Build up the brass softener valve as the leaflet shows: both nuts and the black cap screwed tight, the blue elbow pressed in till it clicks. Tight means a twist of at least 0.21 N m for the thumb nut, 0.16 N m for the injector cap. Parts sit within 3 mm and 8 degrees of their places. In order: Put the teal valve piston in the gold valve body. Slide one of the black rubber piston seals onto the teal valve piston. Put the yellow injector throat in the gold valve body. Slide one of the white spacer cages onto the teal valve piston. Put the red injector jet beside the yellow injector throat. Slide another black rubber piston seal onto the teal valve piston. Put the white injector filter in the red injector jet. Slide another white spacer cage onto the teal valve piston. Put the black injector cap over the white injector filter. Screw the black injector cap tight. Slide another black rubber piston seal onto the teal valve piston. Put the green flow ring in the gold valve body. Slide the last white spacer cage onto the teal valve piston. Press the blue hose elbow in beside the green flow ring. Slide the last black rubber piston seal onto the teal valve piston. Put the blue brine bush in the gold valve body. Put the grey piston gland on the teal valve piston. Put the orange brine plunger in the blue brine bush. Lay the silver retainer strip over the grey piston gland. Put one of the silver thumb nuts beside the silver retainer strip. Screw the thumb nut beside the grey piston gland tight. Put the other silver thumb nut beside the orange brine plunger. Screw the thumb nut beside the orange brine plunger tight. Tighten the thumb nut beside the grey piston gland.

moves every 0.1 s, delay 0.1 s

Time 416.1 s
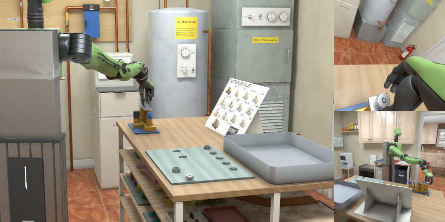C510 R474607922497600500549501587038t507516625i524569625m506569625r490540566e442549831

R496499496500500498500t510513499
R505503484498500497500t503506499
R507500485498500498500t499500500
R504499492499500499500
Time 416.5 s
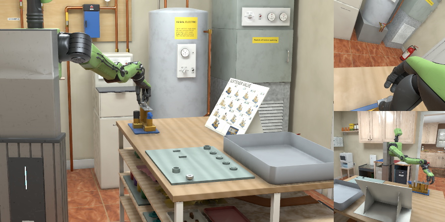C510 R472607920499600500549501587028t519526624i524569625m506569625r490540566e443560827

Rt496498501
R498501501500500500500t498499501
R499501500
R500500499
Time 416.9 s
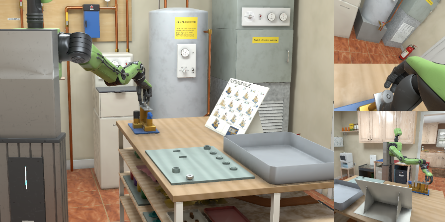C510 R472607919500600499549501587030t515524625i524569625m506569625r490540566e443560826

hold
R496500502500500501500
R489500505501500502500
R484500502
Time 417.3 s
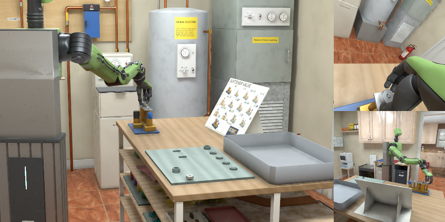C510 R471607919499600500549501587030t515524625i524569625m506569625r490540566e442560827

R484500494501500501500
R495500490500500499500
R511500489498500497500
R518500489497500497500m500494498
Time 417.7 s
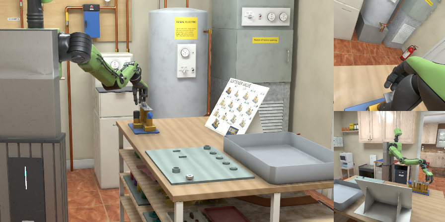C510 R467606918499600501548500587033t515524625i524569625m507576627r490540566e442566824

R516501487498501497500m499490497
R514501493m498488497
R519501504m498487497
R522500512499501501500i498494499m499488496
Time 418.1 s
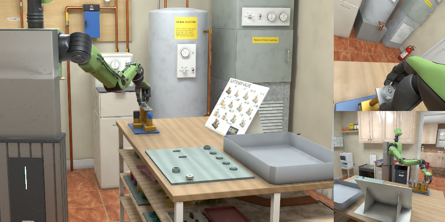C510 R473607916502600499548500587033t515524625i525574626m506570625r490540566e444563824

R512499514501500502500m500499500
R495499510501500502500i500499500m501504501
R483499509502500503500
R480499513503500504500t505503499m500503501
